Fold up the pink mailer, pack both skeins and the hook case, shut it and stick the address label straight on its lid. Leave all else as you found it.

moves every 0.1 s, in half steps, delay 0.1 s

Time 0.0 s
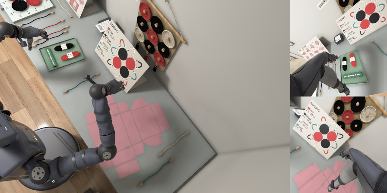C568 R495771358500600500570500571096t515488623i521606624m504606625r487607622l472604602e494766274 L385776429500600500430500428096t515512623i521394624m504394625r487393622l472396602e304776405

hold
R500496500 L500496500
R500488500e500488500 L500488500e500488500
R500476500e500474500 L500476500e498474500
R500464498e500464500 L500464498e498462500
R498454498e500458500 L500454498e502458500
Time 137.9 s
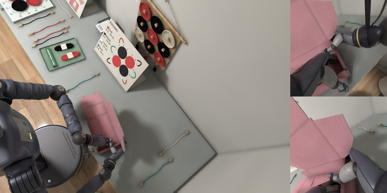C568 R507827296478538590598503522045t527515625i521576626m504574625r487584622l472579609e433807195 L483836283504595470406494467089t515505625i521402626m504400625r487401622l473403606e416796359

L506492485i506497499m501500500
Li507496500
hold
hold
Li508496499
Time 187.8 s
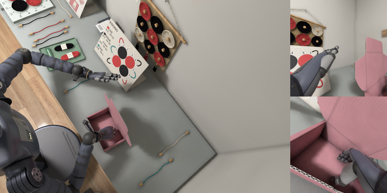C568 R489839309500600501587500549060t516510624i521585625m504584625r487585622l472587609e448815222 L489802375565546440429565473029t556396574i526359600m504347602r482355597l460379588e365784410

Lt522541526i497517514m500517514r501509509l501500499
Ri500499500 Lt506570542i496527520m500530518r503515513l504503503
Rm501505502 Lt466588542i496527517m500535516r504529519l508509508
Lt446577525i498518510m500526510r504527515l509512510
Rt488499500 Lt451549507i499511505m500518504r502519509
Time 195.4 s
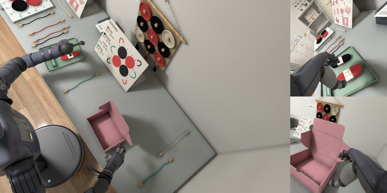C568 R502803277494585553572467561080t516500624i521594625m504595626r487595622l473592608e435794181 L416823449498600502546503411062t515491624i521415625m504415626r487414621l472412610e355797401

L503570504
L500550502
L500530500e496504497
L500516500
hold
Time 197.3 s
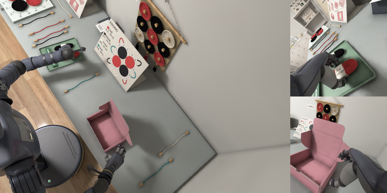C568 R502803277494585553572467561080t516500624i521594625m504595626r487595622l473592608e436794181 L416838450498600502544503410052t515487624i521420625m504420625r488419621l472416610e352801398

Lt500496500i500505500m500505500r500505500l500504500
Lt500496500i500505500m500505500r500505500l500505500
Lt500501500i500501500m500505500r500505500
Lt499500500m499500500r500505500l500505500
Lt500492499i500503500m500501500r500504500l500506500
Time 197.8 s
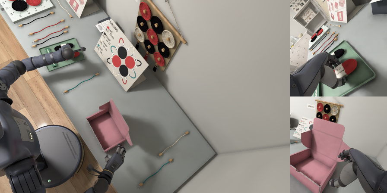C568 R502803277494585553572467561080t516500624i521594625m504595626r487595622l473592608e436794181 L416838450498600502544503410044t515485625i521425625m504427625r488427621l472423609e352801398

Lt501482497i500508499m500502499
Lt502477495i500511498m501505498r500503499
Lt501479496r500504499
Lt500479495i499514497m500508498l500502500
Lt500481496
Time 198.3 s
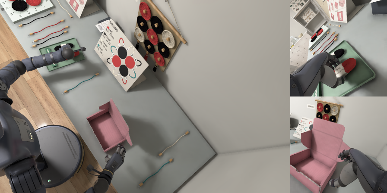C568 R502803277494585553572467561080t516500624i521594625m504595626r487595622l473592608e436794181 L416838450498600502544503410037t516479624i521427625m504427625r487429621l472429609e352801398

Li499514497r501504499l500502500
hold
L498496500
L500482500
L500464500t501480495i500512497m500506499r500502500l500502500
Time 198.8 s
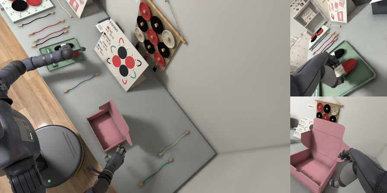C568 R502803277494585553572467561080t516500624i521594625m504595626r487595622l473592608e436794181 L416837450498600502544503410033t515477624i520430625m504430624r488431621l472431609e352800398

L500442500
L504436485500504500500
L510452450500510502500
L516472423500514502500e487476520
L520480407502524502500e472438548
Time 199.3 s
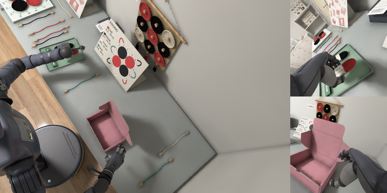C568 R502803277494585553572467561080t516500624i521594625m504595626r487595622l473592608e436794181 L418824440498600503538503407032t515477624i521430625m504431625r488432621l472433609e352797402

L517480399503532504500e475420556
L516482395501534504500e495414553
L518480395499532504500e519410552
L518480397499530504500e538416545
L516480397501532504500e551424536
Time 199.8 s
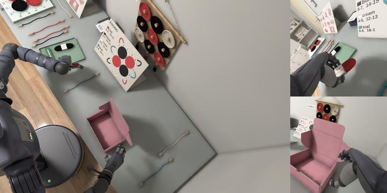C568 R502803277494585553572467561080t516500624i521594625m504595626r487595622l473592608e435794181 L422818415496600506511507401032t515477624i521430625m504431625r488432621l472433609e351779413

L514480395502542502500e549446522
L512478395504552497500e540472509
L508482410503548496500e531490502
L505486433504538497500
L505492463502522498500
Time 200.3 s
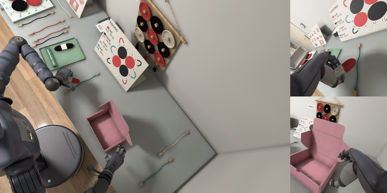C568 R502803277494585553572467561080t516500624i521594625m504595626r487595622l473592608e435794181 L426813387501599512469512406032t515477624i521430625m504431625r488432621l472433609e364768418

L502498488
L500500498498502500500
hold
Lt500481495r500503500
B500500492
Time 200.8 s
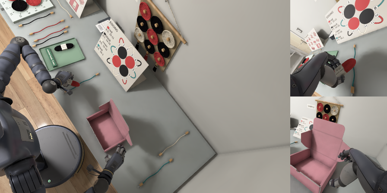C568 R502803277494585553572467561080t516500624i521594625m504595626r487595622l473592608e435794181 L426813386502599512465512407032t515477624i521430625m504431625r488432621l472433609e364768418

B500500476
R500500498 B500500457
R501500496 L502500498 B500500446
Lt500481495r500504499 B500500443
R500500498 B500500448
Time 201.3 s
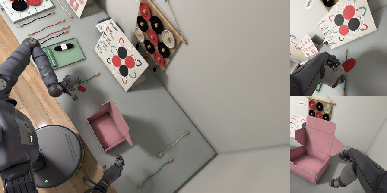C568 R500803256502585553580467550080t516500624i521594625m504595626r487595622l473592608e419794172 L442813376504599511451511413031t515477624i521430625m504431625r488432622l472433609e385768417

B500500461
B500500480
hold
R501500504 L498500502
R501500504
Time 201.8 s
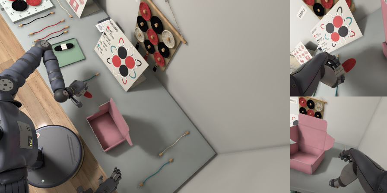C568 R497803247506585553584466543080t516500624i521594625m504595626r487595622l473592608e411794169 L449813370504599511445511417031t515477624i521430625m504431625r487433621l472433609e396768415

hold
hold
L511498474e550466493
L520498453500502502500e594438479
L525496448503502504500e602436466
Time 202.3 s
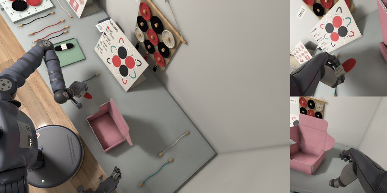C568 R497802248506585553584466544080t516500624i521594625m504595626r487595622l473592608e411794169 L450813367505599511445511417031t515477624i521430625m504431625r487433621l472433609e399765415

L525496444503502504500e595446457
L526494422504504501500e612448435
L527494400504508499500e624446405
L530494389505516493500e618438383
L534494389507522489500e597446382
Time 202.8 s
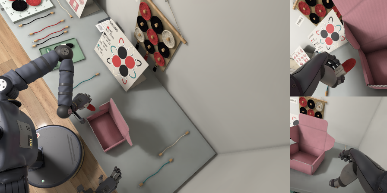C568 R497803248506585553584467544080t516500624i521594625m504595626r487595622l473592608e411794169 L457812346505599514441514421031t515477624i521430625m504431625r487433621l472433609e429749399

L545496397503522492500e569474396
L560500407499520496500e546494419
L578504421497520496500e530496439
L590506432498522498500e522494451
L599506442496524501500e513494464
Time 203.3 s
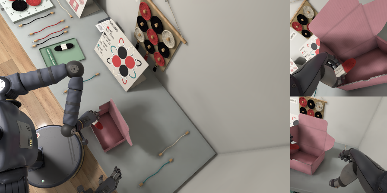C568 R497803247506585553584467544080t516500624i521594625m504595626r487595622l473592608e411794169 L476812318514598514426519436031t515477624i521430625m504431625r487433621l472433609e448742370

L601508452496526501500e509494477
L584506467496522501500
L560504478496514501500
L531502490498508498500
L512500498
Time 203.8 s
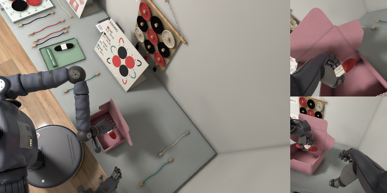C568 R497803247506585553584467544080t516500624i521594625m504595626r487595622l473592608e411793169 L495814309514599509417517447031t515477624i521430625m504431625r487433621l472433609e450741365

hold
hold
L504528499t499481495
L508556499
L508574501e502540488
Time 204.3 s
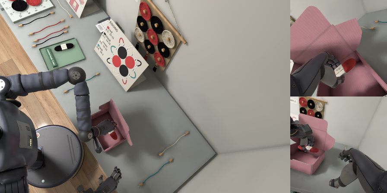C568 R497803247506585553584467544080t516500624i521594625m504595626r487595622l473592608e411794169 L496818309515598509416517448031t515477624i521430625m504431625r487433621l472433609e450743365

L507578505e502542484
L504568503
L502554502e495546495
L500538500e492542503
L500522500e493532505
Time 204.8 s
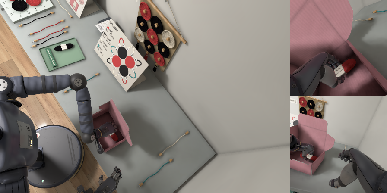C568 R497803247506585553584467544080t516500624i521594625m504595626r487595622l473592608e411794169 L498836310515598509416517448031t515477624i521430625m504431625r487433621l472433609e450755361

L500508502
hold
L498500500
hold
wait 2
Lt500490498i500506499m500502500r500502499
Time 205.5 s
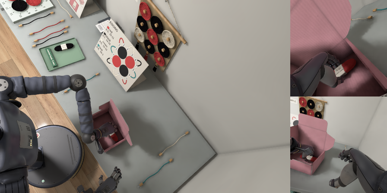C568 R497803247506585553584467544080t516500624i521594625m504595626r487595622l473592608e411794169 L498838310515598509416518448031t515477624i521430625m504431625r487433621l472433609e449759362

L500500500t501500500i500501500m500501500r500501500
Lt500502500i500498500m500499500r500498500l500498500
Lt500502500i500497500m500497500r500497500l500497500
Lt499502500i500496500m500496500r500496500l500495500
Lt500507500i500492500m500491500r500489500l500488500
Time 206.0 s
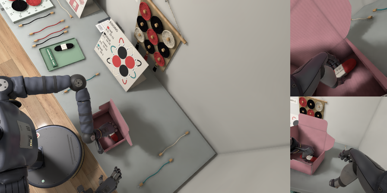C568 R497803247506585553584467544080t516500624i521594625m504595626r487595622l473592608e411794169 L498837310515598509416518448038t515480624i521427625m503428625r487430621l472430609e449759362

Lt500508500i500492500m500492500l500487500
Lt500509500l501491500
Lt500508500i500499500
Ll500499500
Lt500506500m501499500
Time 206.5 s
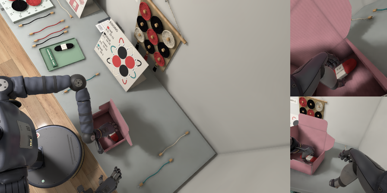C568 R497803247506585553584467544080t516500624i521594625m504595626r487595622l473592608e411794169 L498837310515598509416518448052t515486624i521419625m503420625r487420621l473417609e449759362

hold
L500498500
L500490500t500504501
L498468498t500501501
L491440495t500496500
L478418489e505452507
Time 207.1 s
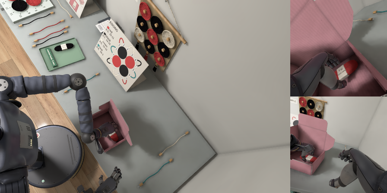C568 R498803247506585553584467544080t516500624i521594625m504595626r487595622l473592608e411794169 L497832309515598509416518448057t515491625i521420625m504419625r487420621l472417609e449757363

L459410483t500496500e505448505
L437426500498484498500e500468512
L414460538495456495500t500499500e494502517
L404484567493436493500e489522526
L404494581493432493500e490504528
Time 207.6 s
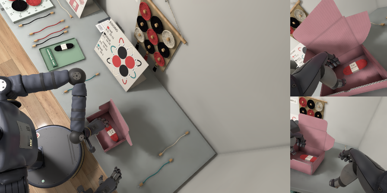C568 R497803247506585553584467543080t516500624i521594625m504595626r487595622l473592608e411794169 L481815312516598510430518431052t515487625i521420625m504419625r487420621l472417609e449749366

L411496589493436495500e489470536
L418500596494442497500e483456543
L427504603494448501500e472462562
L438508609494456503500e451498587
L447510616495464505500e428520611
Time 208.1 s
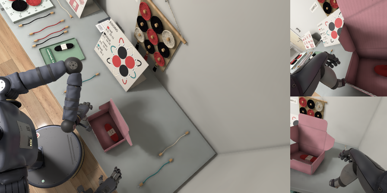C568 R497803247506584553584466543080t516500624i521594625m504595626r487595622l473592608e411794169 L459814338515598511476514404052t515487624i521420625m504419625r487420621l472417609e444743379

L447514618495470505500e414518610
L449512616494474503500e408494597
L451512614496480503500e401480588
L453512613496484503500e384486584
L451512614496486501500e367498576
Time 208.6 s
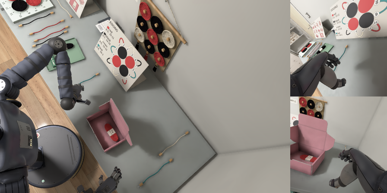C568 R497803247506585553584466544080t516500624i521594625m504595626r487595622l473592608e411794169 L445818369509599509499509400052t515487624i521420625m504419625r487420621l472417609e421744406

L451510616496486501500e361494563
L451508614498488502500e359490547
L450506612498488502500e355498533
L450504612498488502500e351510516
L449504614499488504500
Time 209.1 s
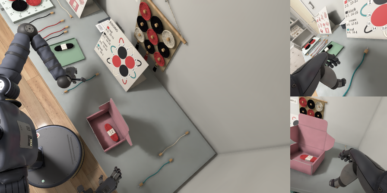C568 R497803247506585553584467544080t516500624i521594625m504595626r487595622l473592608e411794169 L431820404507600506512505401052t515487624i521420625m504419625r487420621l472417609e374743423

L449504614501488504500
L451504614501488504500
L451504614499488504500
L451504614499486504500
L451502614496484503500
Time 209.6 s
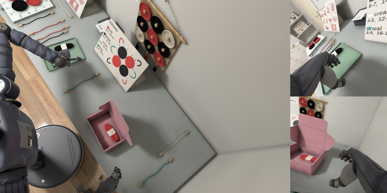C568 R497803247506585553584467544080t516500624i521594625m504595626r487595622l473592608e411794169 L418822432502600504522504403052t515487624i521420625m504419625r487420621l472417609e351745421

L451504614496484503500
L451504616496484503500e472504488
L457504601496484501500e485508494
L468504577498486500500
L480502547500492500500
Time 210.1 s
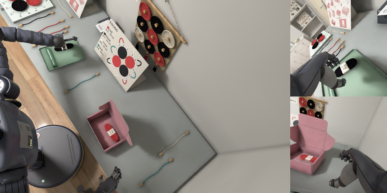C568 R497803247506585553584467544080t516500624i521594625m504595626r487595622l473592608e411794169 L405823461500600500536500407052t515487624i521420625m504419625r487420621l472417609e341746418

L492498519
hold
hold
hold
hold
hold
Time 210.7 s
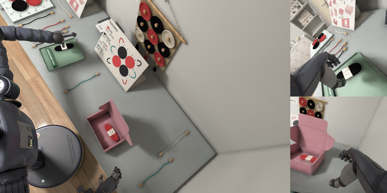C568 R497803247506585553584467544080t516500624i521594625m504595626r487595622l473592608e411794169 L403823465500600500538500408052t515487624i521420625m504419625r487420621l472417609e341746418

L502502500
hold
hold
hold
L502530502t500503500i500497500m500497500r500496500l500497500
L503558504
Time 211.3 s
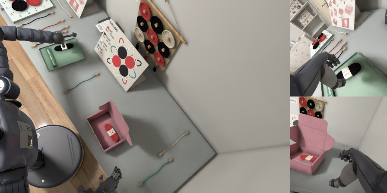C568 R497803247506585553584467544080t516500624i521594625m504595626r487595622l473592608e411794169 L403823465500600500538500408052t515487624i521420625m504419625r487420621l472417609e341746418

L502562502
L502552500
L500536500
L498522500
hold
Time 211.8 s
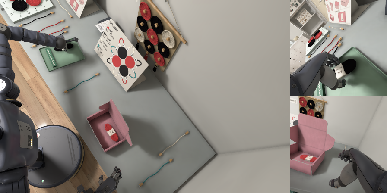C568 R497803247506585553584467544080t516500624i521594625m504595626r487595622l473592608e411794169 L404837466500600500538500408058t515489624i521417625m504417625r487416621l472414609e349745420

hold
L500500500
hold
Lt500495500i500505500m500504500r500504500l500503500
Lt500494500m500505500r500505500l500504500
Li500505500m500505500r500505500l500504500
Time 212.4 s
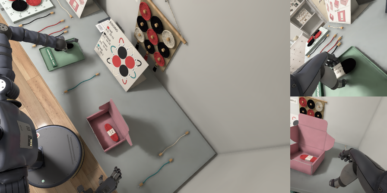C568 R497803247506585553584467544080t516500624i521594625m504595626r487595622l473592608e411794169 L404838466500600500538500408054t515487624i521419625m504418625r487418621l472416610e350745420

Lt500496500i500505500m500505500r500505500l500504500
Lt500496500i500505500m500505500r500505500l500504500
Li500505500m500505500r500505500l500504500
Lt500501500i500499500m500505500r500505500l500504500
Lt500493499i500503500m500501500r500505500l500506500
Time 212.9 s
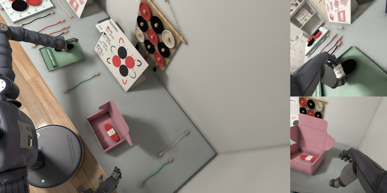C568 R497803247506585553584467544080t516500624i521594625m504595626r487595622l473592608e411794169 L404838466500600500538500408044t515484625i521425625m504426626r487426621l472423609e350745420

Lt501484497i500507499m500502499r500503500
Lt501476495i500511498m500503499
Lt501479495m500504498r501503499
Lt500479495i500513497m500507498l500503500
Lm500508498r501504499
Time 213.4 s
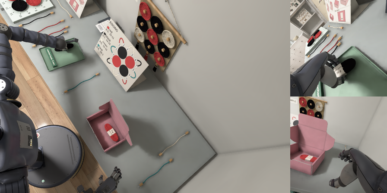C568 R497803247506585553584467544080t516500624i521594625m504595626r487595622l473592608e411794169 L404838466500600500538500408037t516478624i521426625m504426625r487427622l472428609e350745420

Lt500482496i499513498
hold
L500496500
L500486500
L500470500
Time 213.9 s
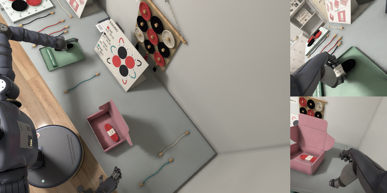C568 R497803247506585553584467544080t516500624i521594625m504595626r487595622l473592608e411794169 L404838466500600500538500408033t516476624i520429625m504429625r488429621l472430609e350745420

L502448500t500481495i500512497m500506499r500502500l500502500
L503436492
L524450450500512502500
L546472407501524504500
L556484388499528504500
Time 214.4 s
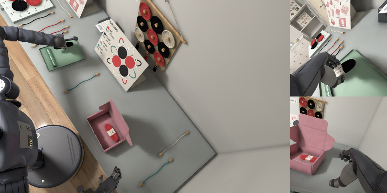C568 R497803247506585553584466544080t516500624i521594625m504595626r487595622l473592608e411794169 L407825459499600500532501405032t515476624i521430625m504430625r488429621l472432610e343745418

L557486385499526504500
L555488384501524504500
L553490382500520502500r500503499
L551488382500518500500
L549486382500518500500e581498515
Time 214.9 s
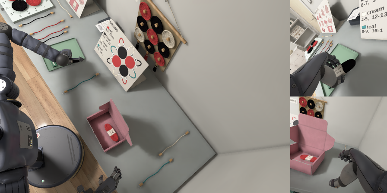C568 R497803247506585553584467544080t516500624i521594625m504595626r487595622l473592608e411794169 L422821427497600502511502401032t515476624i521430625m504430625r488430621l472432610e352745421

L549484382498520500500e592492512
L549482384498524500500
L547482383498526500500
L545482381498526500500
L545482383500528500500e624496479
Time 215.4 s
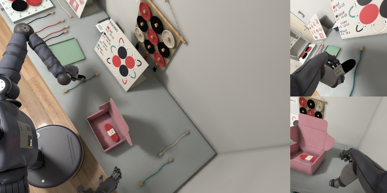C568 R497803247506585553584467544080t516500624i521594625m504595626r487595622l473592608e411794169 L435817395497600502489502401032t515476624i521430625m504430625r488430621l472432610e378744423

L545484381500528500500e634498462
L542486379502526500500e635504452
L542490379502526500500e638494433
L544492379502526502500e641468409
L545492381504524501500e633450393
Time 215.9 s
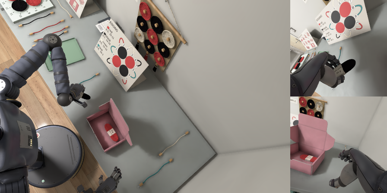C568 R497803247506585553584467544080t516500624i521594625m504595626r487595622l473592608e411794169 L447813362498600505465504407032t515476624i521430625m504430625r488430621l472432610e414744411

L547494381504524499500e614458384
L551498382502526502500e591466381
L560500387500530502500e570466388
L567502396498534502500e547488415
L583502412492542503500e523506459
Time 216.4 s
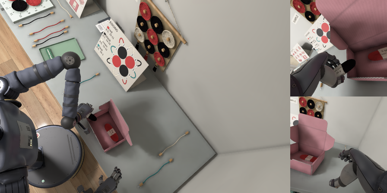C568 R497803247506585553584467544080t516500624i521594625m504595626r487595622l473592608e411794169 L464812327498600508439506421032t515476624i521430625m504430625r488430621l472432610e445733375

L596504435484550504500e505506489
L588504466482548504500
L570504493484538504500
L539502503490522501500
hold
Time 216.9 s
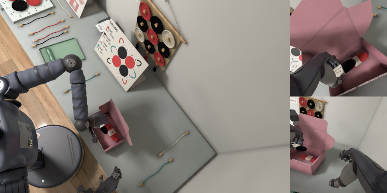C568 R497803247506585553584467544080t516500624i521594625m504595626r487595622l473592608e411794169 L483814317495600498415495447032t515476624i521430625m504430625r487430621l472432610e445733377

hold
L500500502
L500504502
L498526500
L497550496
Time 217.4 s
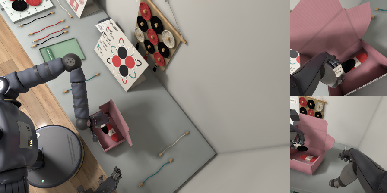C568 R497803247506585553584467544080t516500624i521594625m504595626r487595622l473592608e411794169 L483814317496600497415495447032t515476624i521430625m504430625r487430621l472432610e444734378

L495566495e510538485
Re500500498 L495570495e505552491
L496562499e498564502
L496550501e498552498
L498534500
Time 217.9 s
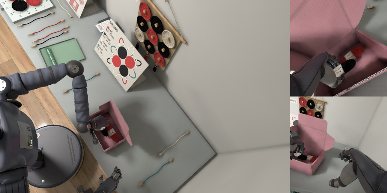C568 R497803247506585553584467543080t516500624i521594625m504595626r487595622l473592608e411794169 L482832316495600497415495447032t515476624i521430625m504430625r487430621l472432610e446747376

L500520500
L498512500
L498508500
hold
hold
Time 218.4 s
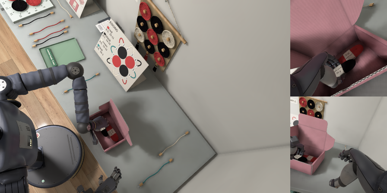C568 R497803247506585553584466544080t516500624i521594625m504595626r487595622l473592608e411794169 L482835316497600497415496447031t515476624i521431625m504430625r488430621l472432610e445751375

L500500500500500500500
Lt502481496r500502500
hold
hold
L500500500500500500500
hold
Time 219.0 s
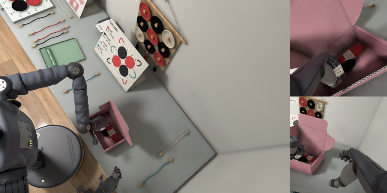C568 R497803247506585553584467544080t516500624i521594625m504595626r487595622l473592608e411794169 L482835316497600497415496447031t516476624i521430625m504430625r487431621l472432610e446751375

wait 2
Lt501482495
Lt500491498i500505499m500503499r500501500
Lt500501500i500499500m500499500r500499500
Lt500501500i500498500m500498500r500498500l500498500
Lt500502500i500497500m500497500r500497500l500496500
Lt500502500i500496500m500496500r500496500l500495500
Lt500508499i500490500m500491500r500491500l500487500
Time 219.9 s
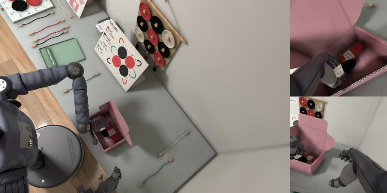C568 R497803247506585553584466544080t516500624i521594625m504595626r487595622l473592608e411794169 L482834316497600497415496447038t515480625i521428625m504428625r487428621l472429610e446751375

Lt500508500i500489501m500490501l500488500
Lt500506500i500489501m500490501
Lt500501500i500492500m500493500r500498500
Li500494500m500495500
hold
